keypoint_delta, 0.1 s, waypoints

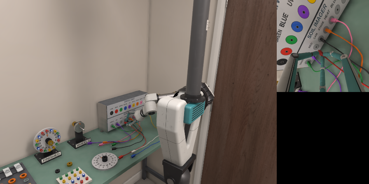R -70 654 1284, -56 65 51, 48 76 -44, 11, tips 0 -22 199, 8 1 200, -5 2 200. Base. Camera 716, 1 29 96, 100 -2 0

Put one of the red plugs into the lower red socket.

R485510512494489506506510494t500500499i475497491m523497491 B500500500
